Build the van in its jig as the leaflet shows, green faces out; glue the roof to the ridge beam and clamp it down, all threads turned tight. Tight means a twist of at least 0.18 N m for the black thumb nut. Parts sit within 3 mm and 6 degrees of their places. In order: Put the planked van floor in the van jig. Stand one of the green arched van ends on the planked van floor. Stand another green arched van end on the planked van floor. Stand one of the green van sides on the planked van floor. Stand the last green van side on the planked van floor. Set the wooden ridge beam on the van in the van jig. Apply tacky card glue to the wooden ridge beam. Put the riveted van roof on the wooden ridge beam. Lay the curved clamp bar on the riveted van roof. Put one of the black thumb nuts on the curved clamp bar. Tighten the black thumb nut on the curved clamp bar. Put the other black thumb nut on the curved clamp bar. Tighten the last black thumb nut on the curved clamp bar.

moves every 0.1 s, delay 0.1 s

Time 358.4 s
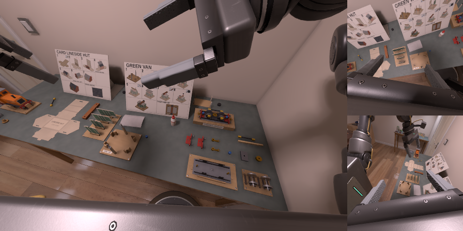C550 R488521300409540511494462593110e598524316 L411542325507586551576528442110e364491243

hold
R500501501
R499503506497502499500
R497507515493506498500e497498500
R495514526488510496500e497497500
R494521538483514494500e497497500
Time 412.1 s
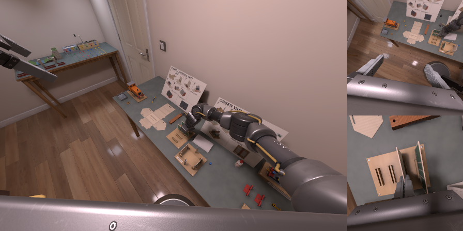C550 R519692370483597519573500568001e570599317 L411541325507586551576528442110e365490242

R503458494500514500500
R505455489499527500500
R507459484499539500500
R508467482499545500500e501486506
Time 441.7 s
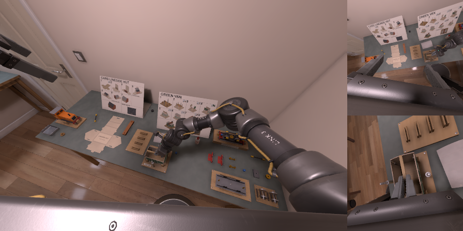C550 R471683323448586497527519594007e557586322 L411541325507586551576528442110e365490242

R500500500517500495500
R500500499511500497500
R500502499
hold
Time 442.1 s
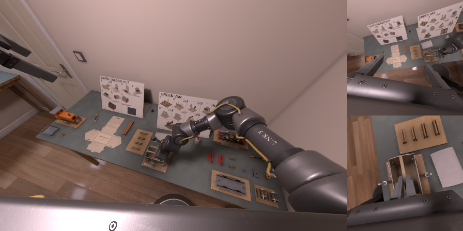C550 R471683323453587514528500596007e554585323 L411541325507586551576528442110e365490242

R500502499
R500501499e502503499
Re502503499
hold
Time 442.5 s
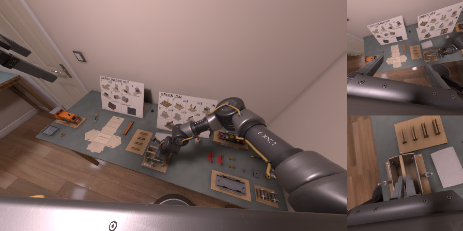C550 R471684323452587514528500596007e554586322 L411541325507586551576528442110e365490242

hold
hold
R500501500500500500513
hold
hold
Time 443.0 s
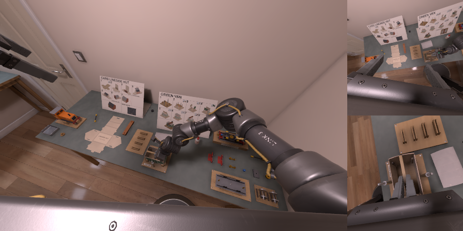C550 R471684323452587514528500596007e555587322 L411541325507586551576528442110e365490242

hold
hold
hold
R500495500
R500486500
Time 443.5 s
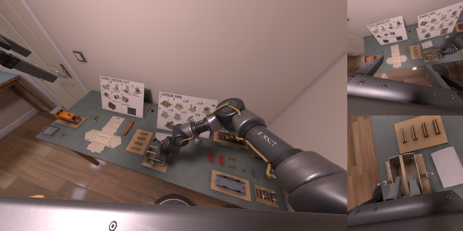C550 R471684323453587514528500596020e554587322 L411541325507586551576528442110e365490242

R508478503501502502535
R522473507502506505500
R538475511503510509500
R553480516505514513500
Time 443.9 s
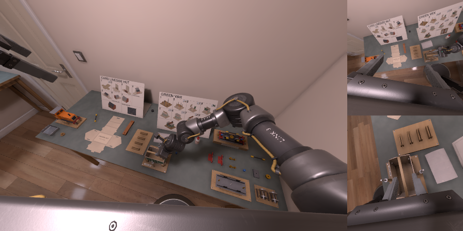C550 R476675325450584518533499594044e561582324 L411541325508586551576528442110e366490242

R563488518507516516500
R566494519508517516500e594532463
R567499520509517516500
R567503520510517515500
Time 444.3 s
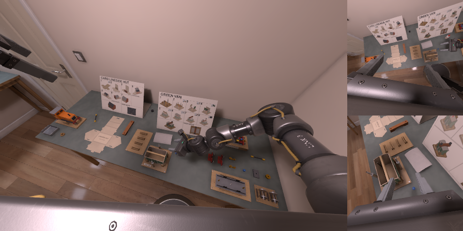C550 R500670332440570538553500585055e594587317 L411540325507586551576528442110e365490242

R567506520512518514500
R567509520513518513500
R567515519513517512500e530526454
R565521519513516511500
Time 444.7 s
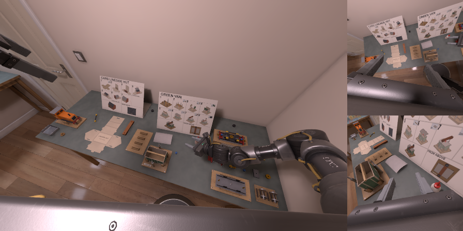C550 R527673341440551562572500569055e619599297 L411540325507586551576528442110e365490242

R553526515512513508500
R536529509508509505500
R519523505505506503500
R508515502
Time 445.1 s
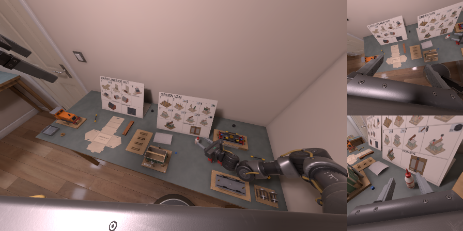C550 R546684346447535577582500557055e622612282 L411541325507586551576528442110e365490242

R503507500
hold
hold
hold
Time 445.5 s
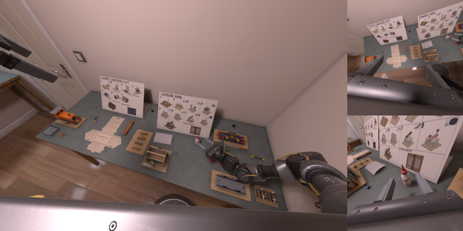C550 R548686346448535578583500556055e621613282 L411541325507586551576528442110e365490242

hold
hold
R499501500
hold
hold
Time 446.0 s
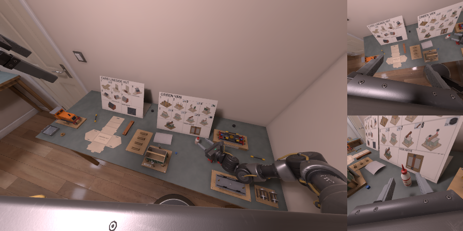C550 R547686346448535578583500556055e621614282 L411541325507586551576528442110e365490242

hold
R495507506
R490515512
R488519516500500501500
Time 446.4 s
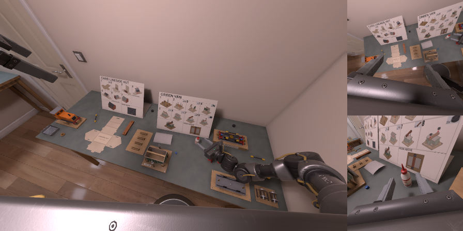C550 R546688348448535578583500556055e620614282 L411541325507586551576528442110e365490242

R488518516
R490514514
R492509510
R494505509
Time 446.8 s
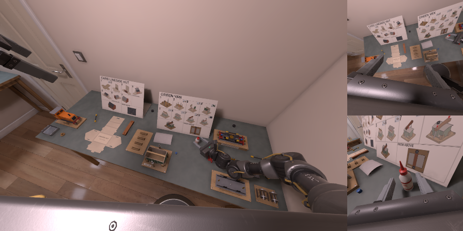C550 R542695353447534578583500556055e611620284 L411541325507586551576528442110e365490242

R495504509500500500497
R497503506500500500497
R499501502500500500497
R500500500
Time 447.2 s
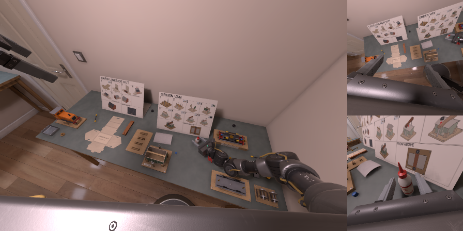C550 R540696356447534578583501556049e607622285 L411541325507586551576528442110e365490242

R500500500500500499497
hold
R500500500500500500497
hold
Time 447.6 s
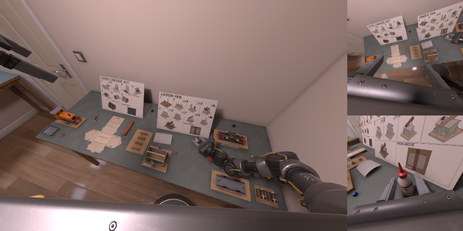C550 R540696357447534578583500556043e607622285 L411541325507586551576528442110e365490242

R500500500500500500497
hold
R500500500500500500497
hold
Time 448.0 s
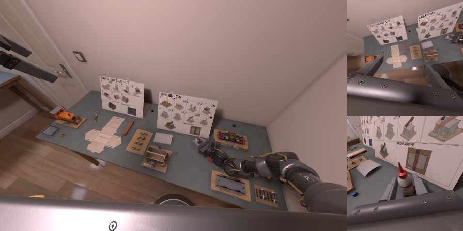C550 R540696356447534578583500556037e607622285 L411541325507586551576528442110e365490242

R500500500500500500497
hold
R500500499500500500497
hold
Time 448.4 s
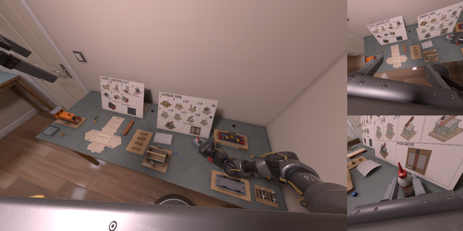C550 R540696357447534578583500556031e607622285 L411541325507586551576528442110e365490242

R501500500500500500497
hold
R500499500500500500497
hold
R500500500500500500497
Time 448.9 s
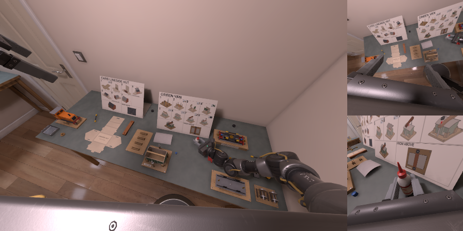C550 R540696356447534578583500556029e607622285 L411541325507586551576528442110e365490242

R500500500500500500497
R500500500500500500497
R500500500500500500497
R500500500500500500497
R500500500500500500497
R500495500500500500497
R500487500500500500497e507491506
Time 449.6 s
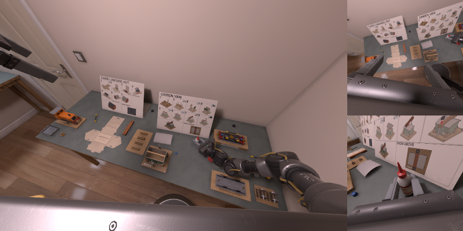C550 R540696356447534578583500556029e607621285 L411541325507586551576528442110e365490242

R495480498496502506497e511488507
R485477494489505515497
R476477489482508524500
R469478487477510531500
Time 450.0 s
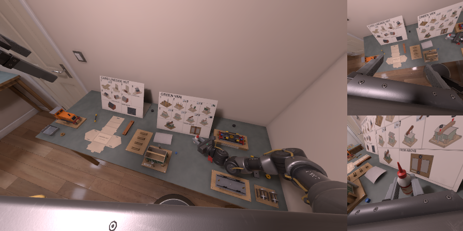C550 R536688355447535577584517551029e611617287 L411541325507586551576528442110e365490242

R466481485474512534500
R465483485472513535500
R465484485471513534497e494506497
R464486485471513534500e492507498
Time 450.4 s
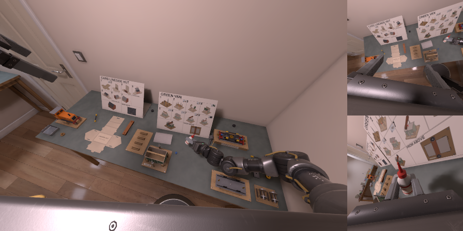C550 R522680349442537573570568521029e612618285 L411540325507586551576528442110e365490242

R464487485471513533500
R465488486470513532500
R465488485469513532500
R465489485469513531500
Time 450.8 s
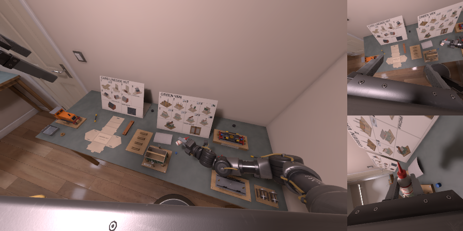C550 R508675343438539568531592476029e608622283 L411541325507586551576528442110e365490242

R465490485469514531500
R465491485468515530500e481514494
R465491485467515530500
R465492485467514529500
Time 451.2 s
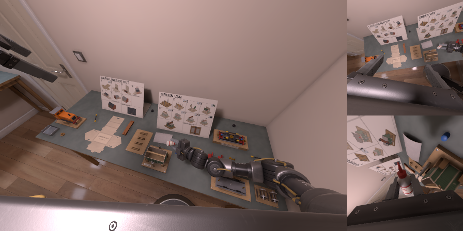C550 R493671337434540563484575435029e601628280 L411541325507586551576528442110e365490242

R465494485467515528497
R465495485467515527497
R470498487470513524500e476513490
R477503490476510519500e481510492
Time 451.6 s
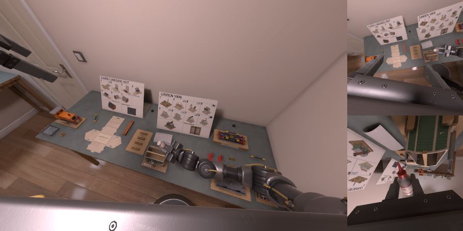C550 R479669331430542558448525419029e592635276 L411541325507586551576528442110e365490242

R485505493484507512497e486507493
R492504496491504506497
R497501498
R499500499499500501497
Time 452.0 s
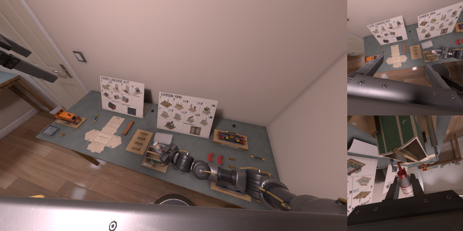C550 R473671328429543555439500421029e586638273 L411541325507586551576528442110e365490242

R500500500500500501497
R500500500500500500497
hold
hold
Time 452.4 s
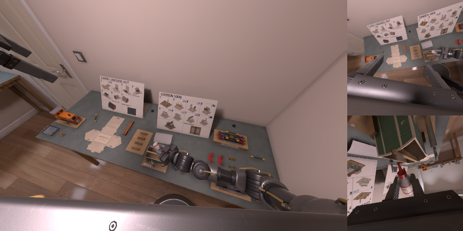C550 R473671328429543555439500421029e585638273 L411541325507586551576528442110e365490242

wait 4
R500504500501501500500
R499508499
R499507499
R500503500501500500500
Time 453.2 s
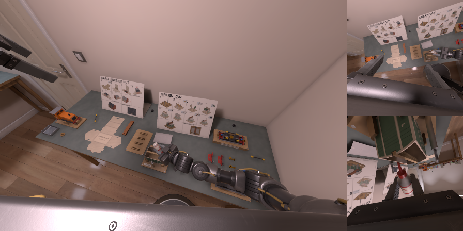C550 R473672328429543556438500422029e585639272 L411541325507586551576528442110e365490242

R500500500
hold
hold
R500502500
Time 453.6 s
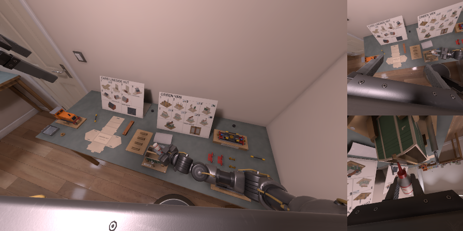C550 R473673328429542557438501422029e584639272 L411541325507586551576528442110e365490242

R499503500
R499503500
hold
hold
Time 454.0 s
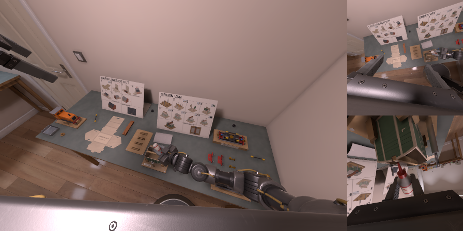C550 R473674328429542556438501422029e584639271 L411541325507586551576528442110e365490242

hold
hold
hold
R501499500
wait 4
R500499500
R496499501
R491499502
R489500503
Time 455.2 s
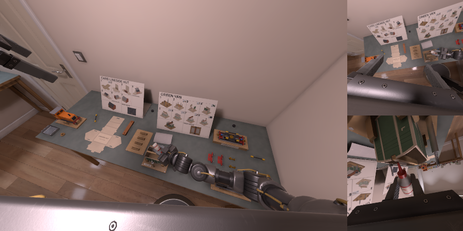C550 R472674329429542556438501421029e583639272 L411541325507586551576528442110e365490242

R488499504
R488499504
R489500503
R489500503
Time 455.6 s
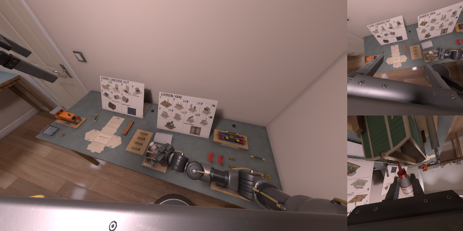C550 R467674330429542556438501421029e579640273 L411541325507586551576528442110e365490242

R490500503
R489499503
R489499503
R489500504
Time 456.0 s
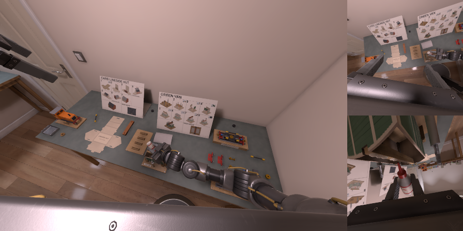C550 R462674331429542557438501422029e573640274 L411541325507586551576528442110e365490242

R488500503e489498506
R489500503
R489499503
R489500503
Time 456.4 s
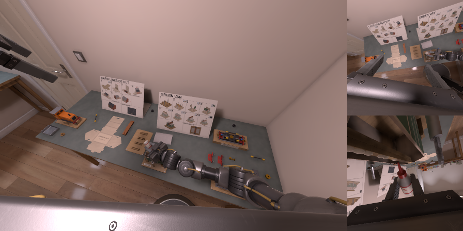C550 R458674333429542557438501422029e569640276 L411541325507586551576528442110e365490242

R489500503
R489500503
R489500503
R489499503
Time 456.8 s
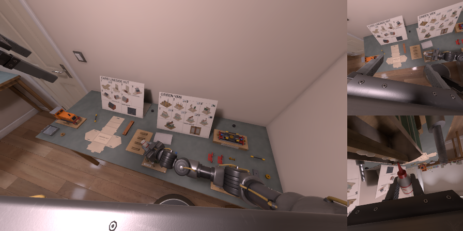C550 R453674334429542556438501422029e565639276 L411541325507586551576528442110e365490242

R489499503
R489500504
R489500503
R492500503
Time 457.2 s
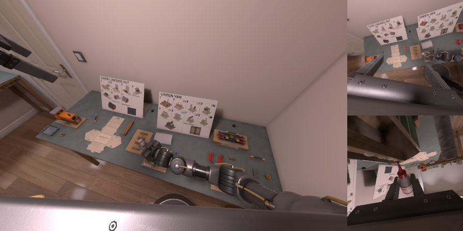C550 R448674335429542557438501422029e560639277 L411541325507586551576528442110e365490242

R494499501
R498495501
R500492500
R501493500
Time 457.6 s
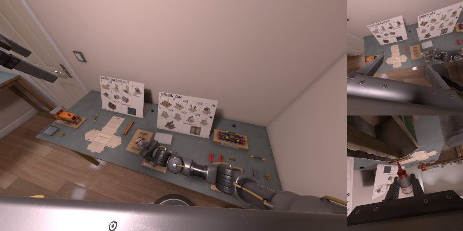C550 R446672336429542557438501422029e557638278 L411541325507586551576528442110e365490242

hold
hold
hold
R501504499
R502508499
